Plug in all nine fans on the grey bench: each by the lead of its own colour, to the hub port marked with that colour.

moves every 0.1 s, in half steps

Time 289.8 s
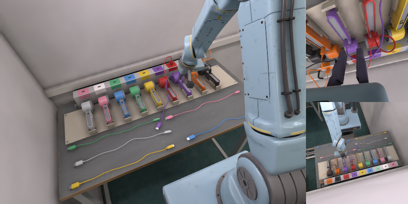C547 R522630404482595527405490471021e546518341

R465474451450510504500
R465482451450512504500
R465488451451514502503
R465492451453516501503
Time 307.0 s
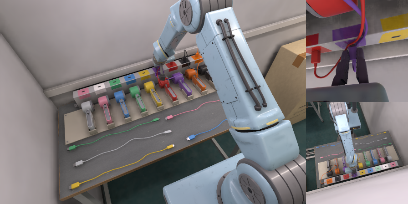C547 R495638440479581555407501463015e527540359

R500540500501500503500
R501532503488500497500
R499514502486500496500
R500498500
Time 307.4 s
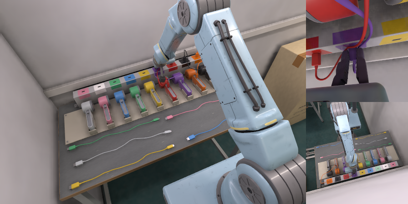C547 R495640440479581555407501463015e526540358

R499496502
hold
R499494502
hold
R499494502500498500510
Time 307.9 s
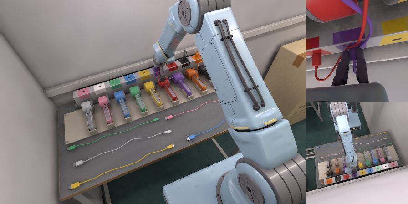C547 R495640440480582554407501464015e527540358

hold
hold
hold
R501500498
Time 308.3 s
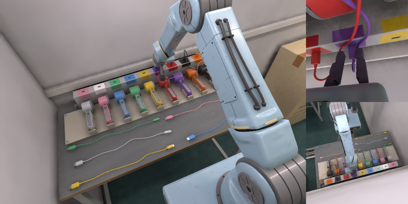C547 R495639440479582554407501463025e527540358

R501488494498500499500
R500474489496500498500
R501450483491500496500
R504432480487500494500
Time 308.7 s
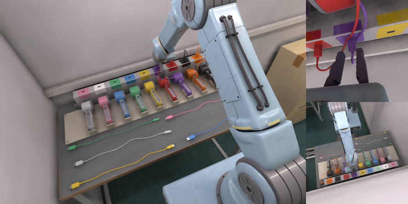C547 R495633438481584551407501463025e529536355

R509418480485500495500
R508412477481498494500
R508408466478494490500
R510414454474490489500
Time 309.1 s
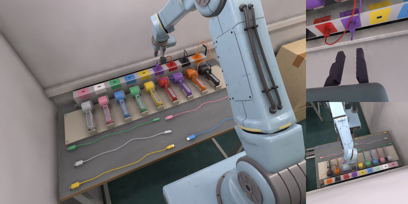C547 R497616433484590541407501462025e534526348

R508444433470478484500
R505482419468468484500
R504510412469464482500
R505524410471462481500
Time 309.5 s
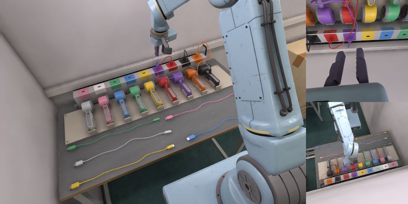C547 R499606418490598518416501446025e537521343

R503532409473460477500
R505532410476460476500
R505530410478460475500
R503530409479460473497
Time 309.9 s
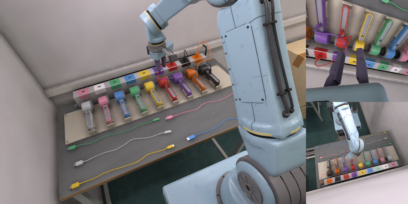C547 R500613398505600497435501424025e535520340

R502530411482462472500
R504530412483462470500
R506530413485462469500
R506530413488462468500
